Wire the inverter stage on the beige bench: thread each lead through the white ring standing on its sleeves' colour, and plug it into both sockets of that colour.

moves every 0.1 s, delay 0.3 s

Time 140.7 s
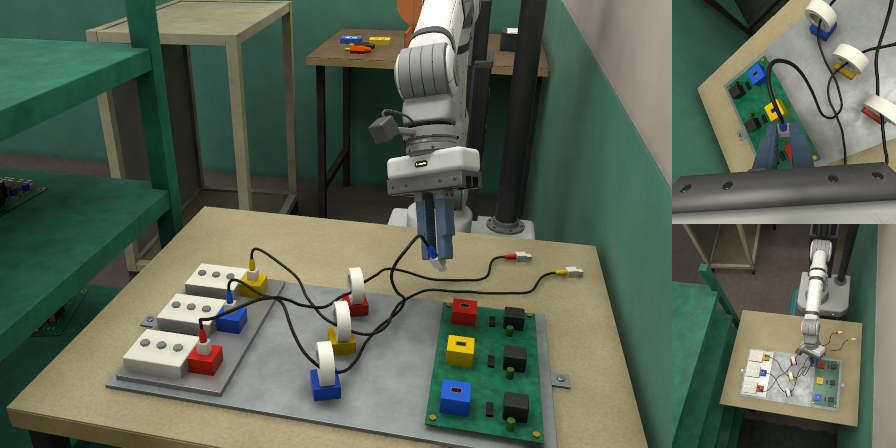C527 R531599416501585447423535554013e552537537

R497512461494490515500
R504514462493490515500
R511517466494490515500
R515519470494491515500
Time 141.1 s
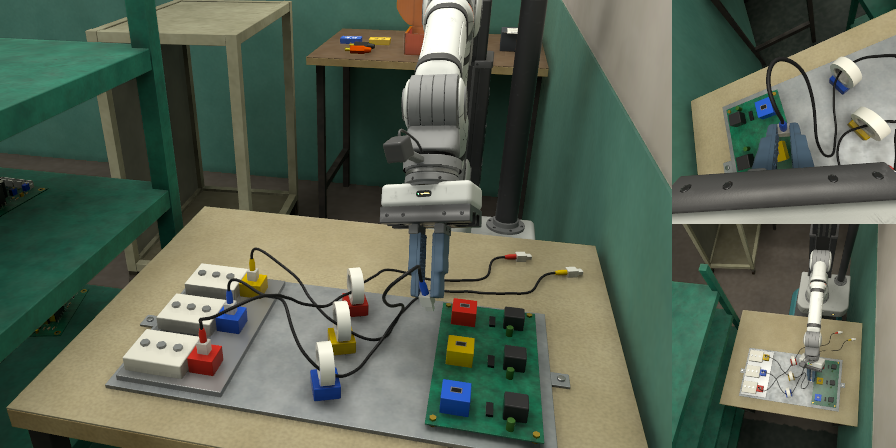C527 R528603402492580441411522541013e551539529

R515519478495493512500
R513517486497495508500
R507510493
hold
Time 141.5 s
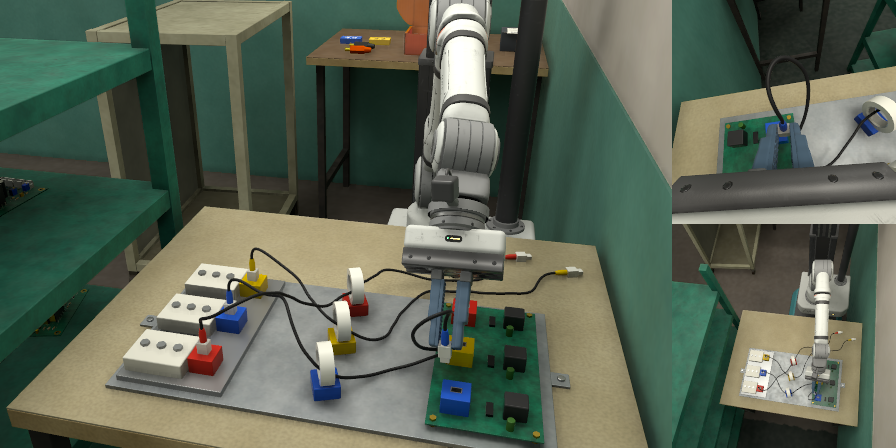C527 R532610388485572433404505527013e552544519

hold
R500500501500500500500
R500500501
R498500501
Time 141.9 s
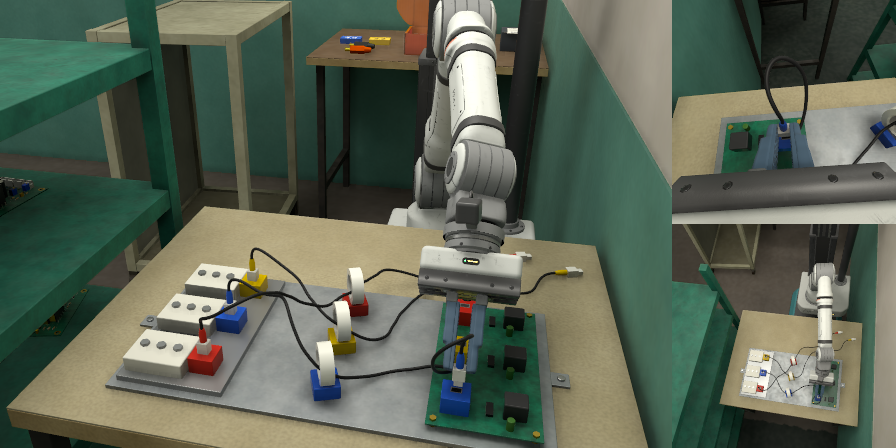C527 R535614386483570431403500524013e554546515

R488499502500502500500
R477499503500505500500
R470500503500506500500
R471501503500506500500
R485503502
